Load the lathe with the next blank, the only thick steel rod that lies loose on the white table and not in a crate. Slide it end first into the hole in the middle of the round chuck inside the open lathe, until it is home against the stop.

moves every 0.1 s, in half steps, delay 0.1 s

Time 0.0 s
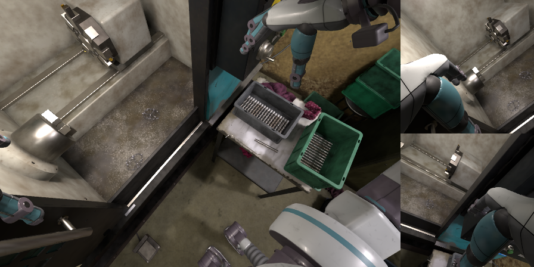C567 R540582325500600500432500573119t521486652i530630654m506630655e661578295 L427569260500600501568501427119t521514652i530370654m506370654e394573155

hold
Ri499500500m500498500
Ri497500500m500476498
Ri494500500m501446482
Ri493500499m502434454
Rm502452449
Rm502480464 L500500500
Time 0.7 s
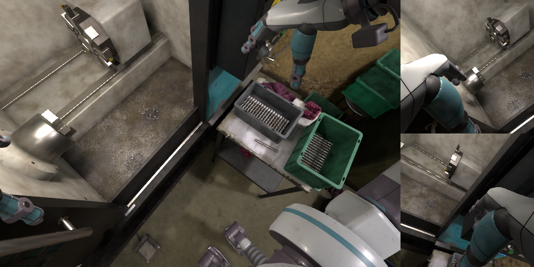C567 R540582325500600500432500573095t521486652i524628654m507575634e661578295 L427569260500600501568501427119t521514652i530370654m506370654e394573155

Rm501495485
Rm500498492
Ri499499500m500500494
R500508493497506498500t500503501i499496500m500500496
R500522483492516497500t500507501i500493500
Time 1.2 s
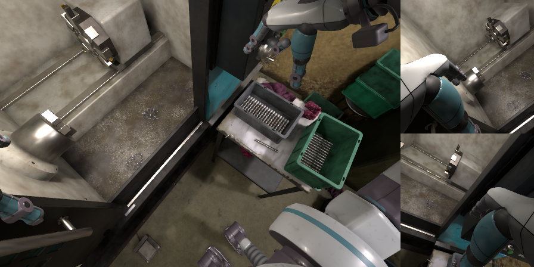C567 R540582325500600500432500573083t521486652i522624654m508554595e661578295 L427569260500600501568501427119t521514652i530370654m506370654e394573155

R499536470486528495500t500510501i500493499
R501548464482540494500t500511501i500493499
R506560460477552494500t500510500i500493499
R513568462475562494500t500510500i500492500
R519572464474568496500t500511500i500490496
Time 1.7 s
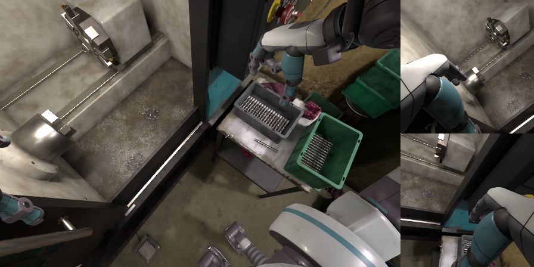C567 R540592317502599486457513589063t522500654i521612655m508554593e660572291 L427569260500600501568501427119t521514652i530370654m506370654e394573155

R524574470475572497500t500509498i501490490
R527574473477576498500t500510492i502490485e505478469
R531572478478576499500t502510486i503491485e509480467
R531570481480576500500t502510483i502491491e511484468
R533570485483576500500t502507487i502491496e509488470
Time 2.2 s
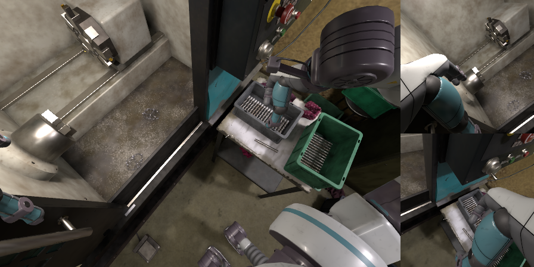C567 R546612308487593467520535591037t522517646i524594639m508554593e661567284 L427569260500600501568500427119t521514652i530370654m506370654e394573155

R535570489484576498500t500507493i501490499e508486469
R536570491484576498500t500508498i501494500e507482466
R536570494484576498500t500510500i501495500e503478465
R538570495484576495500i500497500e500476466
R540570497485576494500t500502500e493472468
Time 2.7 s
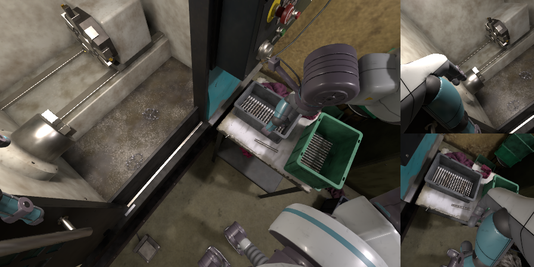C567 R555630305463588470572548550018t524530634i526582635m508554593e664564275 L427569260500600501568501427119t521514652i530370654m506370654e394573155

R538570498486578492500t500501500i500499500e489470470
R539572501484576491500t500502500e484466478
R538572503484576491500t500500499e483476493
R537572507484576488500t500501499i500497499m500500499e495504516
R537574507483576485500t500501500i500499500m500500499e495508524
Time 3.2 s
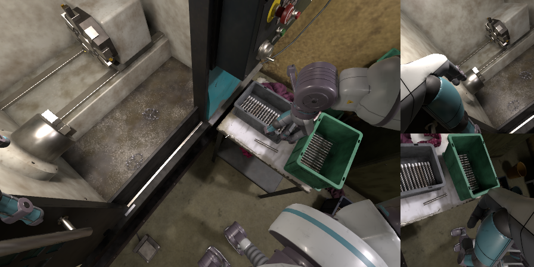C567 R564649305452587488587546484012t524535634i526580635m508554593e662557269 L427569259500600501568501427119t521514652i530370654m506370654e394573155

R536578509483574485500t500501500i500499500e479492522
R533578512485574484500t500502500i500501500m500500501
R532578511483574483500i500501500
R532580513481574482500
R530584517482574480500
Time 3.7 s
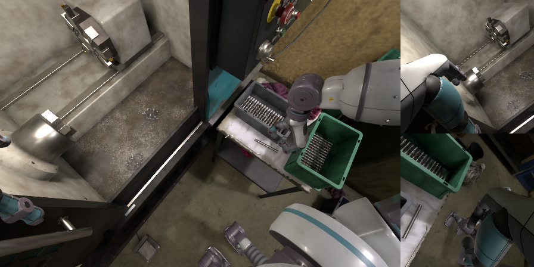C567 R574670309462592504559528424010t524536633i526579635m508554593e658556276 L427569259500600501568501427119t521514652i530370654m506370654e394573155

R528588520481574479500
R525590520482572477500
R522594521485572477500
R516596519488572479500
R512596518491568481500
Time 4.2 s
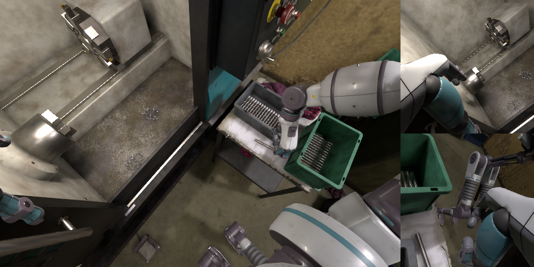C567 R582694314486599507500507400010t524537633i526579635m508554593e649560292 L428569260500600501568501427119t521514652i530370654m506370654e394573155

R507586515496560485500
R501574513498550489500
R497556508503540492500
R496542505504530495500
R496524502504518498500
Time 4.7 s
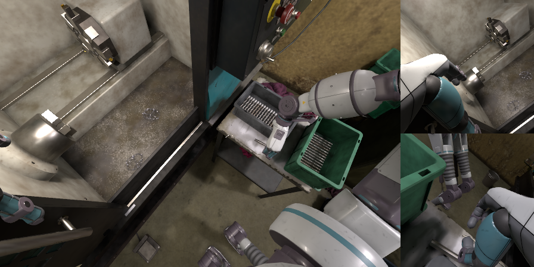C567 R584716318503600505450505413010t524537633i526579635m508554593e646570305 L428569260500600501568501427119t521514652i530370654m506370654e394573155

R497510500
hold
hold
hold
R499502502
R497510508504502498500
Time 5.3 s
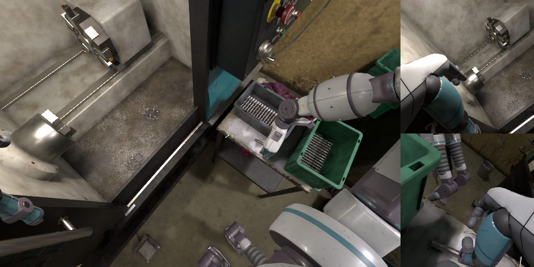C567 R583719318504600506444507418010t524537633i526579635m508554593e645571306 L427569260500600501568501427119t521514652i530370654m506370654e394573155

R493520513506504495500
R493526517509504494500
R496528519509504494500
R502526518
R507526517504500498500
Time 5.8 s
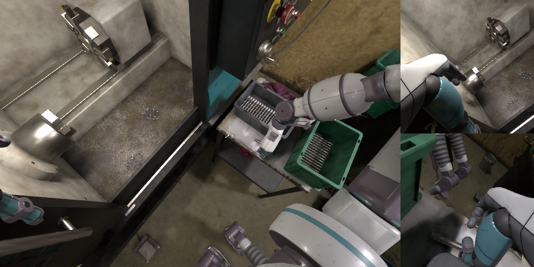C567 R582724322508599511442514420009t524537633i526579635m508554593e642573310 L427569260500600501568501427119t521514652i530370654m506370654e394573155

R510526517
R511524513t500499500
R507520507
R504514505t500498501
R500508503
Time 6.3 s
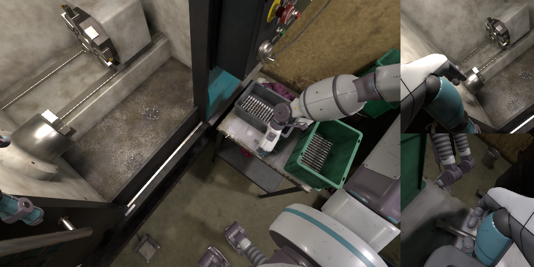C567 R584730325510599514442517420009t524538633i526579635m508554593e640576314 L427569260500600501568501427119t521514652i530370654m506370654e394573155

hold
hold
Ri499502502
R502504501499500502500
R500502500496500502500
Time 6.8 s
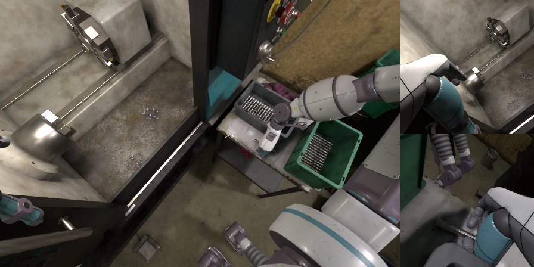C567 R584731325509599513442516420010t524536633i526579634m508554593e641578314 L427569259500600501568501427119t521514652i530370654m506370654e394573155

R498502499494500505500
R498504496489500509500t500500499i499503502
R499504494486500509500
R498506496487500511500
R498506496489500509500
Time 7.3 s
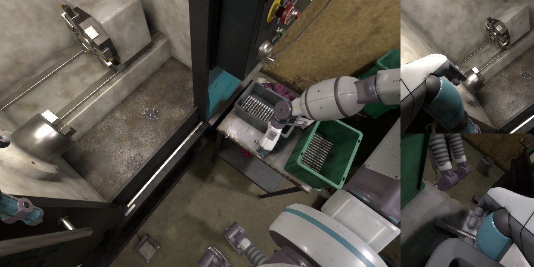C567 R583731324504600505441506419010t524537633i526579635m508554593e646583313 L427569259500600501568501427119t521514652i530370654m506370654e394573155

R498506496t500500501
hold
Ri499503502
hold
Rt500502500i500500502
Rt500505500i500496501
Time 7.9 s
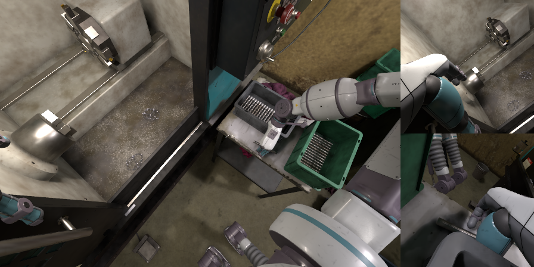C567 R583731323500600500441500419010t524537634i526579635m508554593e649586313 L427569259500600501568501427119t521514652i530370654m506370654e394573155

R500502500
Rt500504500i501495500
Rt500503500i501495500
Ri501495500
Rt500499499i500499500
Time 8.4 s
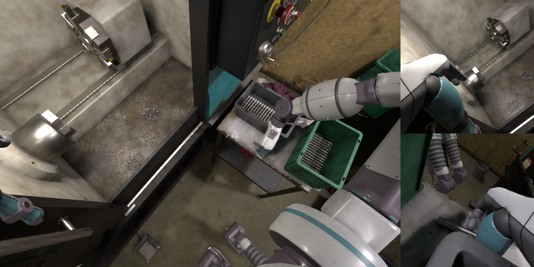C567 R582731323500600500441500419001t524542634i527573635m508554593e649586313 L427569260500600501568501427119t521514652i530370654m506370654e394573155

Rt500503497i500497498m500500497
Rt501507496i501495497m500499496
Rt501508496i501494496
Rt501508497i501492497m500500496
R498494496m500500496
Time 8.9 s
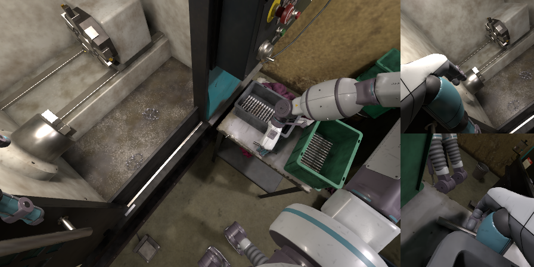C567 R582731323500600500441500419000t524543632i527572634m508553589e649586313 L428569260500600501568501427119t521514652i530370654m506370654e394573155

R496486492m500500496
R494476491t501509497m500500496
R491468491i501492497m500500496
R490460490
R489456487m500500496
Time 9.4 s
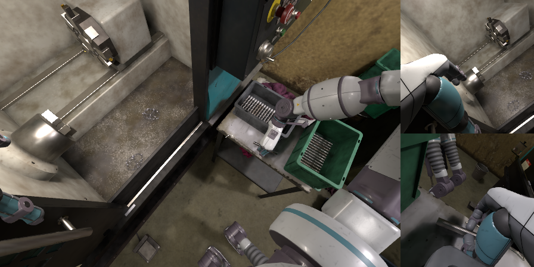C567 R581726321500600500441500419000t524543633i527571635m508554583e648582311 L428569260500600501568501427119t521514652i530370654m506370654e394573155

R493456490
R493464493
R498480496i502491495m500502499
R498492499
hold
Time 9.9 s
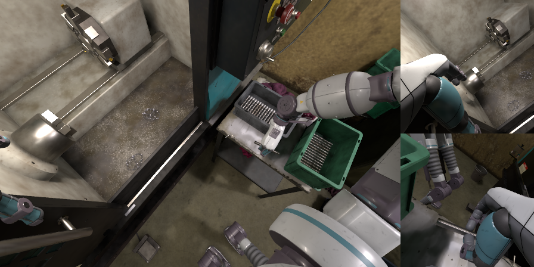C567 R580718319500600500441500419000t524543633i527571636m508555579e647574307 L427569259500600501568501427119t521514652i530370654m506370654e394573155

hold
R486494495504500505500
R473486490506500512500
R459476485510498517500
R448470483512498521500
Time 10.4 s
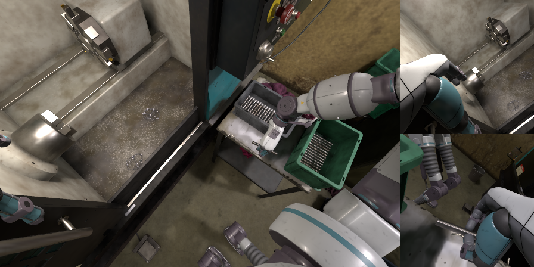C567 R575716318494600503441499419000t524543633i527571636m508556579e648574305 L427569260500600501568501427119t521514652i530370654m506370654e394573155

R439464478513498527500
R433462474511498533500
R431458472509496536500
R431458472505498538500
R433458474501498540500
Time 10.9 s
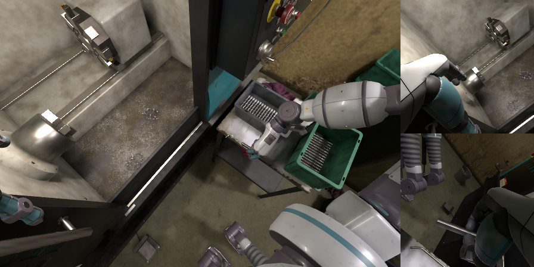C567 R557706312468594513444492417000t524543633i527571636m508556579e658577298 L427569259500600501568500427119t521514652i530370654m506370654e394573155

R434458472498498540500
R434456475495498538500
R434456475490500537500
R433456474486500537500
R429454476481500536500
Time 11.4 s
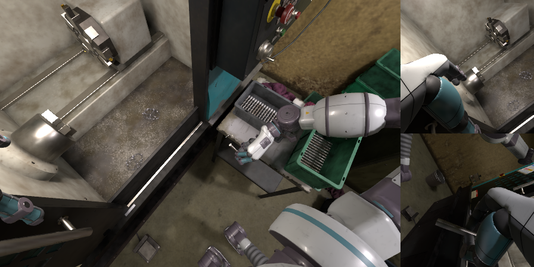C567 R539693305438578508451470418000t524543633i527571636m508556579e669593294 L428569260500600501568501427119t521514652i530370654m506370654e394573155

R422450475477502532500
R416448476474504528500
R412446478472504524500
R410444482472506519500
R409444486471508513500
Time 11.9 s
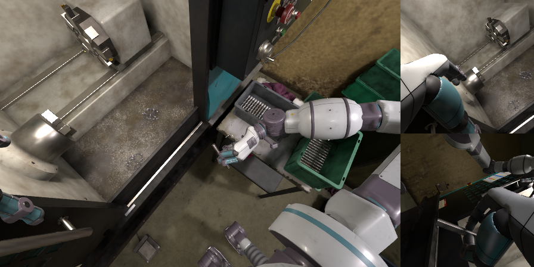C567 R516679298421561495460442429000t524543633i527571635m508556579e669613303 L428569260500600501568501427119t521514652i530370654m506370654e394573155

R407444489471512509500
R403446494471514506500
R402448499473516503500
R400450505476518500500
R400450509478522499500e429578550
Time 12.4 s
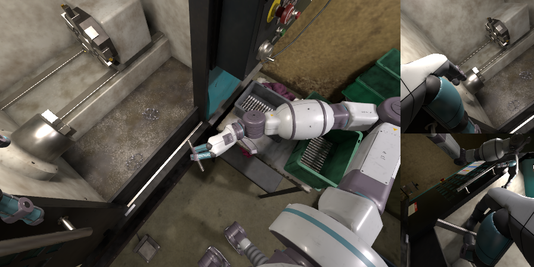C567 R491665296417555489456424451000t524543633i527571635m508556579e658635316 L428569260500600501568501427119t521514652i530370654m506370654e394573155

R398452515481524499500t502508497e420564553
R397454519481526499500e411552554
R396458524483526500500e405550552
R397462529486528499500e399554548
R398464535487530501500
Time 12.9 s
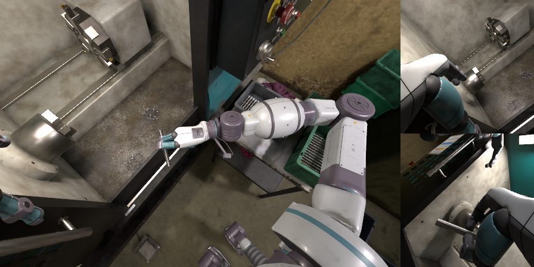C567 R464653300417555496447419475000t524543633i527570635m508556579e636650330 L427569260500600501568501427119t521514652i530370654m506370654e394573155

R401468537487530501500
R401470542486530502500
R403472546488530503500
R403476549486532505500e379564511
R404478551488532506500e379562504
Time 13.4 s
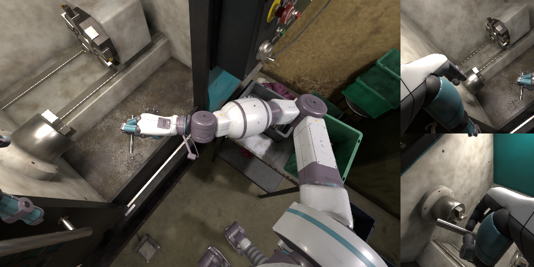C567 R438645311417555510444417499000t524543633i527570635m508556579e606665339 L427569260500600501568501427119t521514652i530370654m506370654e394573155

R404480554487532508500e377558495
R406484555487530508500
R410486556487530508500
R416490555487528508500
R428490549490526507500e405536478
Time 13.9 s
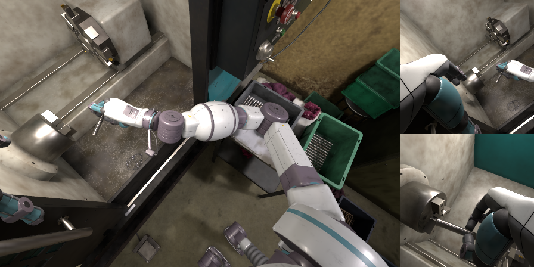C567 R413641325419553524452416523000t524543633i527570635m508556579e575678338 L427569260500600501568501427119t521514652i530370654m506370654e394573155

R441494544493522507500e422524481
R455494534493516507500
R467496528494512505500
R483498517498508503500
hold
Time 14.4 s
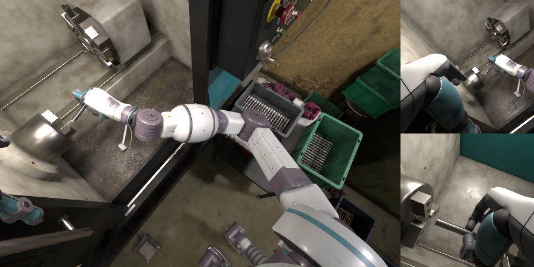C567 R399639335420551532460416535000t524543633i527570635m508556579e556684333 L427569260500600501568501427119t521514652i530370654m506370654e394573155

hold
hold
hold
hold
R500498497500506500500
R499498494500510500500
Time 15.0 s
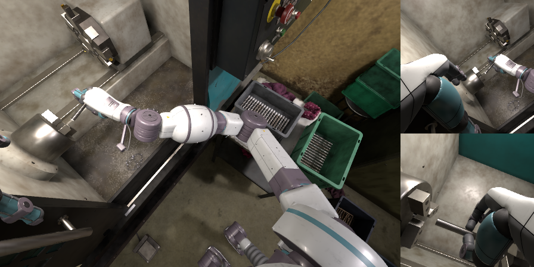C567 R399639335421551533460415536000t524543633i527570635m508556579e554684333 L427569260500600501568501427119t521514652i530370654m506370654e394573155

R497498490500512500500
R497500490501514498500
R497500490501516498500
R497498490501516498500e469506488
R497498490500516500500e469504488
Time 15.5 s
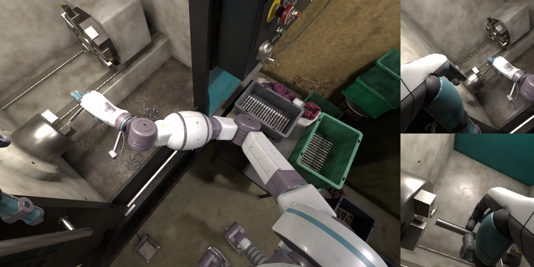C567 R399639333425551543465415540000t524543633i527570635m508556579e548687329 L427569260500600501568501427119t521514652i530370654m506370654e394573155

R497498490500516500500
R499500492500514500500t503509497
R497498493501510498500
R498500496501508498500
R498498496500506500500
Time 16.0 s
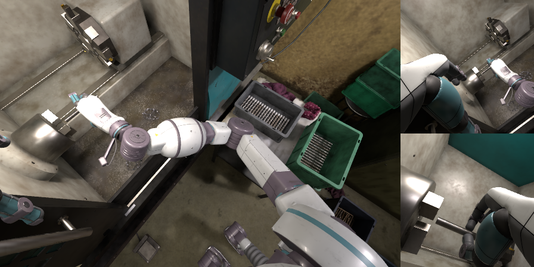C567 R398639332431551551469415543000t525543634i527570635m508556579e541689326 L427569260500600501568501427119t521514652i530370654m506370654e394573155

R500500497500504500500
hold
hold
hold
R500498500504496498500
R500498500506490495500
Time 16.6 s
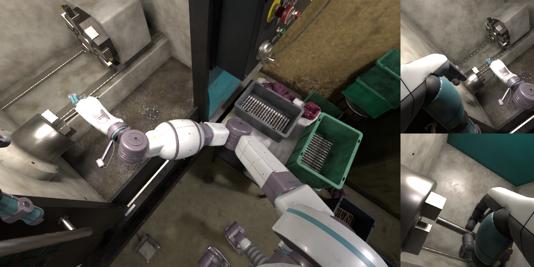C567 R398639331432551553470415544000t525543634i527570635m508556579e539689325 L427569260500600501568501427119t521514652i530370654m506370654e394573155

R498498499506492495500
R498500496
R493500490
R491500489
hold
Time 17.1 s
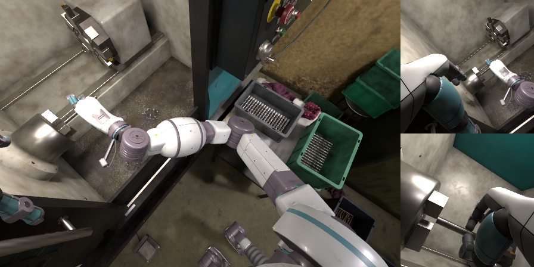C567 R397639331432551552466415539000t525543634i527570635m508556579e541688327 L428569260500600501568501427119t521514652i530370654m506370654e394573155

R500500497
hold
hold
R496498495
R491498491e491496499
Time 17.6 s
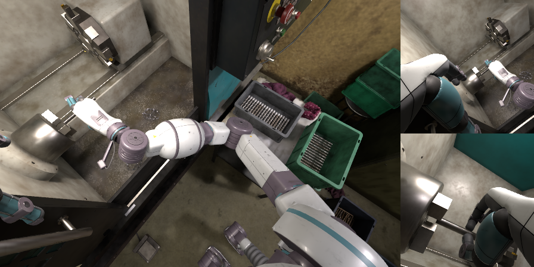C567 R397639329431551552466415539000t525543634i527570635m508556579e540688326 L427569260500600501568501427119t521514652i530370654m506370654e394573155

R489500487e488496499
R491500486
R491500486
R491498489
R493498490
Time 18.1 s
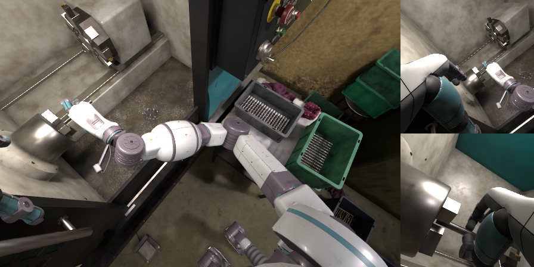C567 R394639326432551552466415539000t525543634i527570635m508556579e537688325 L427569260500600501568501427119t521514652i530370654m506370654e394573155

R494498491
hold
R500500497
hold
hold
R495498494
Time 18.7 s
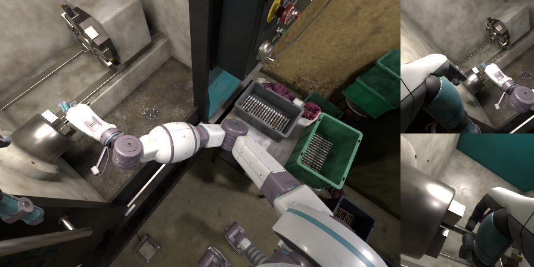C567 R393639325432551552466415539000t525543634i527570635m508556579e535688324 L427569260500600501568501427119t521514652i530370654m506370654e394573155

R491498489
R489500485
R489500485
R491500489e488496496
R491500491e491494499
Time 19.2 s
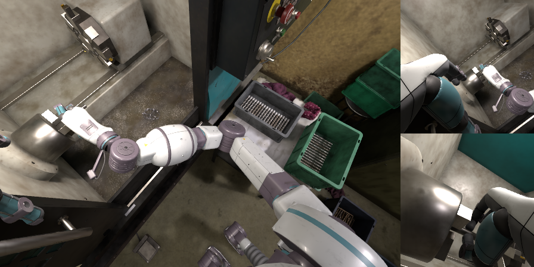C567 R390639322431551552466415539000t525543634i527570635m508556579e532689323 L427569260500600501568501427119t521514652i530370654m506370654e394573155

hold
hold
R501498498
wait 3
Rt501504498i501495497
Rt499500500i500499500
Rt500499500i500501500
